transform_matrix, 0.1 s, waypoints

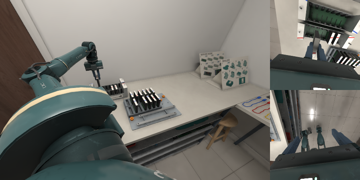R 397 -123 313, 0 0 -100, 0 -100 0, 110. L 205 712 218, 0 -1 -100, 96 -28 1, 14. Base. Head 54 36. Camera 81 71 538, 48 65 -59, 81 -59 0
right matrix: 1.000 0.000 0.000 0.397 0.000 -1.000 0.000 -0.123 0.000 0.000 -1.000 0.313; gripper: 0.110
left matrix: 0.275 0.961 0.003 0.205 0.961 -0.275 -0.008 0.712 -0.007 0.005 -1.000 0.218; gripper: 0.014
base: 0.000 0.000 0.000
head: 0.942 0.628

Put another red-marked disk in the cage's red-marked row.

right matrix: 1.000 0.000 0.000 0.398 0.000 -1.000 0.000 -0.124 0.000 0.000 -1.000 0.313
left matrix: 0.276 0.961 0.002 0.203 0.961 -0.276 -0.003 0.716 -0.002 0.002 -1.000 0.205; gripper: 0.000
head: 0.939 0.628
